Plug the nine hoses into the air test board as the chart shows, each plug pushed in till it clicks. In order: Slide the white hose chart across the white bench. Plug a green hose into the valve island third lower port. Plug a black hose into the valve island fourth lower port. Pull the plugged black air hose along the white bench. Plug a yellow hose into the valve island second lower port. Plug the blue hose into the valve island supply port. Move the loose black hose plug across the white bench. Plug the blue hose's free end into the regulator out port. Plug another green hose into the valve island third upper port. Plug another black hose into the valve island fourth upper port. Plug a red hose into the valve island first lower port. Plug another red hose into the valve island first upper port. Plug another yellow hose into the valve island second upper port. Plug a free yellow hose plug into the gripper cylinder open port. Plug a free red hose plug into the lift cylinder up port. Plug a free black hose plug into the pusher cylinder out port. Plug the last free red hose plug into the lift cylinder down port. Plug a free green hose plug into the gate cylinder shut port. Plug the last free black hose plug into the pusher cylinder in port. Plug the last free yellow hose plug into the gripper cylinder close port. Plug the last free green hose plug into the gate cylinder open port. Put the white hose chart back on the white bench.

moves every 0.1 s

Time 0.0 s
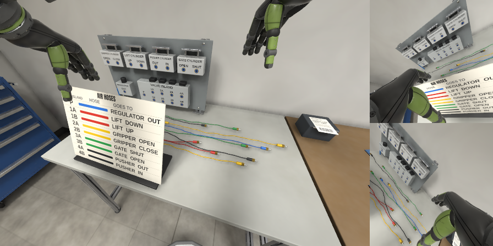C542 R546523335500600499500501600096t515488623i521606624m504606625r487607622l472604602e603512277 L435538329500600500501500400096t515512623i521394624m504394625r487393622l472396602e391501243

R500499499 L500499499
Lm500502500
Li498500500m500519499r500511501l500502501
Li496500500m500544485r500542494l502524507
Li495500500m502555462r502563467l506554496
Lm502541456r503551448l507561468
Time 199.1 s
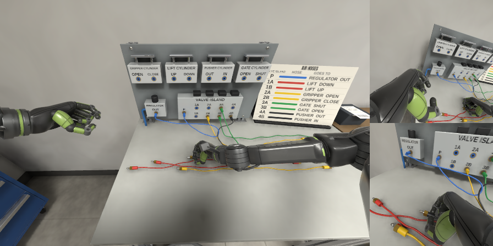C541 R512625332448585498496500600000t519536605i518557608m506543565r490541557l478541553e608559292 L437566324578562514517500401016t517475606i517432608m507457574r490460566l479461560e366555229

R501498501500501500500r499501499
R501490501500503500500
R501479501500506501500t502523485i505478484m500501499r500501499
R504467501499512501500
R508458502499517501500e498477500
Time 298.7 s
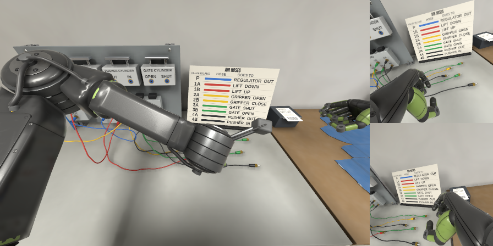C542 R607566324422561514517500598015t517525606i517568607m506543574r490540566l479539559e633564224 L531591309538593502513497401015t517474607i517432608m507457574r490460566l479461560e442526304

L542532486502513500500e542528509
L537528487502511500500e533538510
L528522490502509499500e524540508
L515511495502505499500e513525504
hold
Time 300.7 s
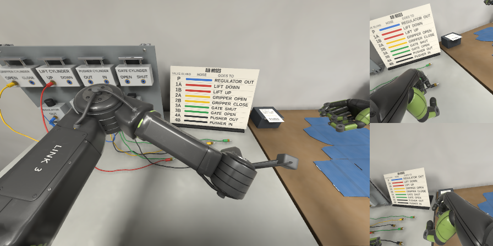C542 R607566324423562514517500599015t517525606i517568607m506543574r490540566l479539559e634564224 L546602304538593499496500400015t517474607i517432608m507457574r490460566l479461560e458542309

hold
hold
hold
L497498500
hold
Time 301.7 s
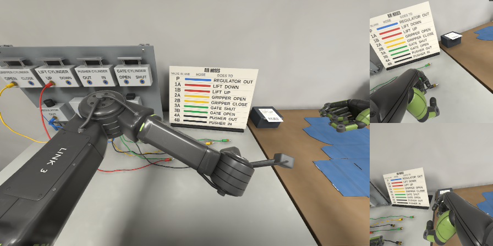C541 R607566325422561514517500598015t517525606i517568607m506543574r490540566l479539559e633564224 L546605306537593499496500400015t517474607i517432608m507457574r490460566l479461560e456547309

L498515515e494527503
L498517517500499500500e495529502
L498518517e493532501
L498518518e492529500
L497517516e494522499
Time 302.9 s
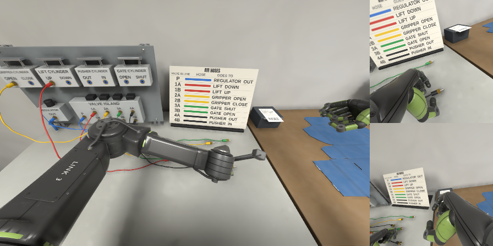C542 R607566324422561514517500598015t517525606i517568607m506543574r490540566l479539559e633564223 L545619319537593499497500400015t517474607i517432608m507457574r490460566l479461560e450567310

L500501501
L500503502
L500503501
L500503501500501500500
L500503502
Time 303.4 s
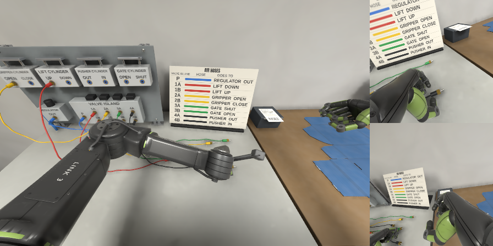C542 R607566324422561514517500598015t517525606i517568607m506543574r490540566l479539559e633564223 L545620320537593499496500400015t517474607i517432608m507457574r490460566l479461560e451567310

L500503502
L500502502
L499503501500501499500
L499504500
L499504499
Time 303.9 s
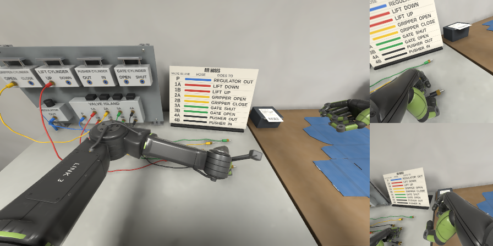C542 R607566324422561514517500598015t517525606i517568607m506543574r490540566l479539559e633564223 L545623321538593498495500400015t517474607i517432608m507457574r490460566l479461560e450569310

L499504499
L499504499
L499504499
L499504499
L499504499
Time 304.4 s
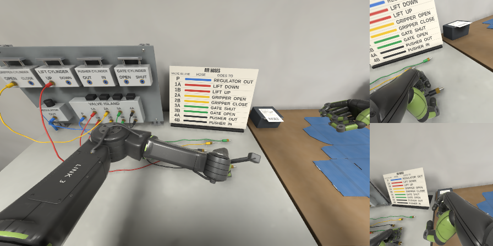C542 R607566324422561514517500598015t517525606i517568607m506543574r490540566l479539559e633564223 L545626321538593498495500400015t517474607i517432608m507457574r490460566l479461560e450570309

L499504499
L499504500
L499504500
L499499499
hold
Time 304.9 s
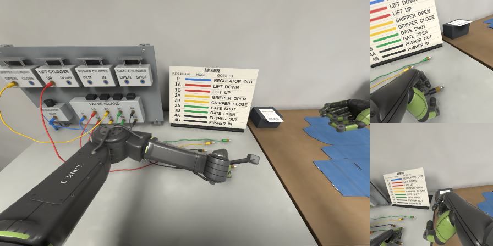C541 R607566325422561514517500599015t517525606i517568607m506543574r490540566l479539559e633564224 L546627321538593498495500400015t517474606i517432608m507457574r490460566l479461560e450571309

hold
hold
hold
hold
hold
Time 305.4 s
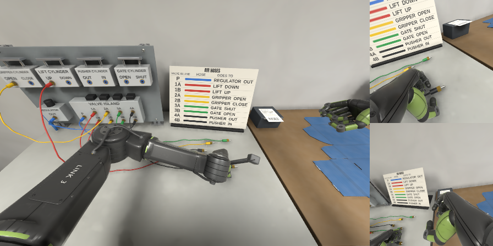C542 R607566324422561514517500598015t517525606i517568607m506543574r490540566l479539559e633564224 L546627321538593498495500400015t517474606i517432608m507457574r490460566l479461560e450571309

hold
L501499501t500496500i500503500
L502500502501499501500t500494498i501506498m500500499r500500499l500500499e506507498
Lt501486495i502513494m500500497r500500497l500500497e505508498
Lt502480490i504519489
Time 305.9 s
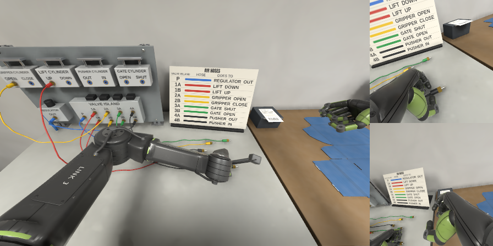C542 R607566325422561514517500598015t517525606i517568607m506543574r490540566l479539559e633564223 L546627322537593499496500400005t517468605i518439605m507457573r490460565l479461559e451573309

L500499499t503481491i504517491m500500497r500500497l501500497
Lt502486493i502513494m500500497r500500497l501499497
Lt501490496i502510496m500500497
Lt500496497i500506497m500500497r500500497l500500498
Lt501498498i496504498m500500497r500499497l500500498
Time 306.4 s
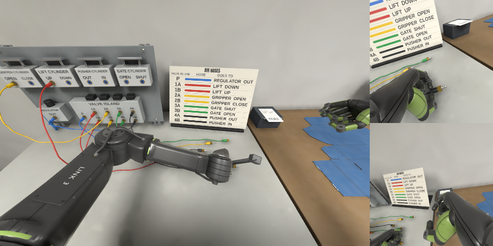C542 R607566324422561514517500598015t517525606i517568607m506543574r490540566l479539559e633564223 L546627322537593499496500400000t518463605i520441606m507457568r490460560l479460554e452573309

Lt502491494i500510494m500500497l500500498
Lt503484490i503516489r500499498l500499498
Lm500499498r500499498
Lt502480488i504519488l500499499
Lm500499498r500499499l500499499
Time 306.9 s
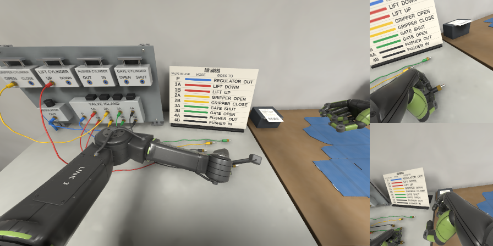C542 R607566324422561514517500598015t517525606i517568607m506543574r490540566l479539559e633564223 L546627322537593499496501400000t518463604i519441606m507456564r490459557l478459552e452573309

Li504520488m500499499r499499499
Li504520487
hold
L499498499
L499496499e500506499
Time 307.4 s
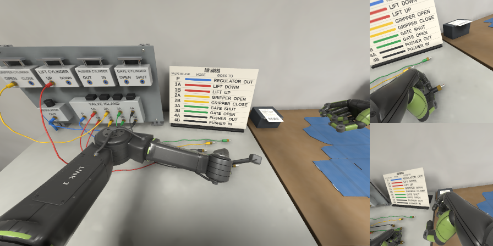C542 R607566324422561514517500598015t517525606i517568607m506543574r490540566l479539559e633564223 L546627322537593499496500400000t518463605i519442607m507455563r490458556l478459551e451573309

L499488499500498499500e500509498
L499478498499496499500i504520485r500499500e503503499
L495468499499494499500e501485503
L489461500499491499500e499475505
L476460503499488498500
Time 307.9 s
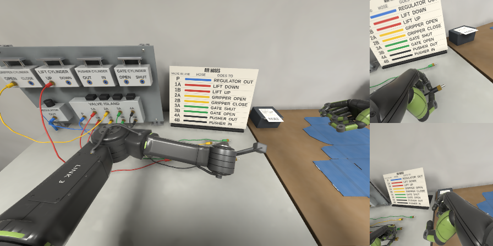C542 R607566324422561514517500599015t517525606i517568607m506543574r490540566l479539559e633564223 L544614322538592501506499400000t518463605i519442607m507455563r490457556l478459551e451569309

L464464505499486498500
L453469507499485499500
L447473508499486499500
L444475509499486498500
L443476509499485499500
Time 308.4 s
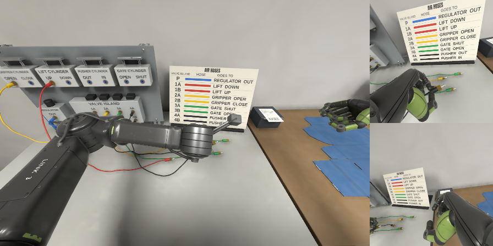C542 R607566324422561514517500599015t517525606i517568607m506543574r490540566l479539559e633564223 L520597327540591510532497405000t518463605i519442607m507455563r490457556l478459551e433561310

L443476510499485499500
L444476509499486499500e458474487
L444475509499486499500e458471484
L444475509500485499500e459478481
L444475509500485498500e460477477
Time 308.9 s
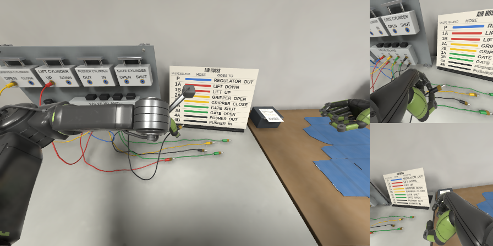C541 R607566324422561514517500599015t517525606i517568607m506543574r490540566l479539559e633564224 L490584333538590521557495418000t518463605i519442607m507455563r490457556l478459551e410550302

L444476509499486498500e462480474
L444475509500486499500t502481489i504520484e466487474
L444476509500485499500e471493475
L445475509500485498500e473493474
L445475509500486498500
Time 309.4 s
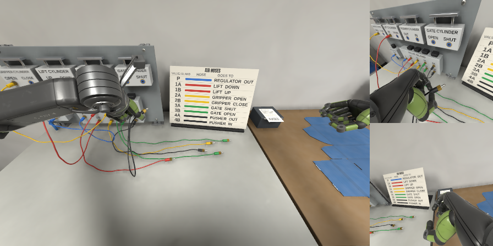C542 R608566324422561514517500599015t517525606i517568607m506543574r490540566l479539559e633564224 L459571340535589530577492436000t518463605i519442607m507455563r490457556l478459551e391543288

L444476509500486499500
L444476509500486499500
L445475509501485499500
L445476509501485499500
L445476509501485498500
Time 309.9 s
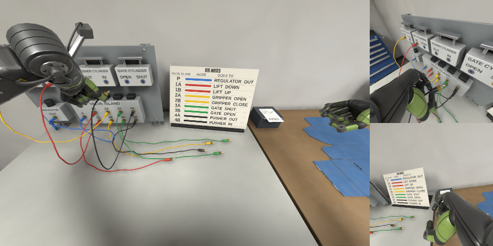C541 R608566324422561514517500598015t517525606i517568607m506543574r490540566l479539559e633564224 L429558346528588539591490459000t518463605i519442607m507455563r490457556l478459551e381542276

L447477510501485498500
L454483512501486499500
L464492514501486499500
L478503517501485499500
L490512521501485499500
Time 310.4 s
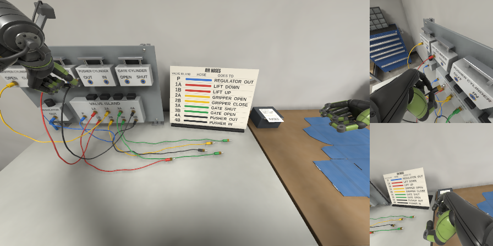C541 R608566325422561514517500598015t517525606i517568607m506543574r490540566l479539559e634564224 L407552354519586547598487485000t518463605i519442607m507455563r490457556l478459551e380541274

L497516521501487499500
L499516517501489499500i504521483
L499510510501493500500
L500503503
hold
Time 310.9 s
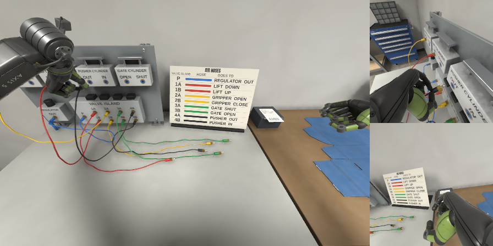C542 R608566324422561514517500598015t517525606i517568607m506543574r490540566l479539559e633564223 L406558362512586550599486501000t518463605i519442607m507455563r490457556l478459551e385542280

hold
hold
L500502502
L501504504
L502506505
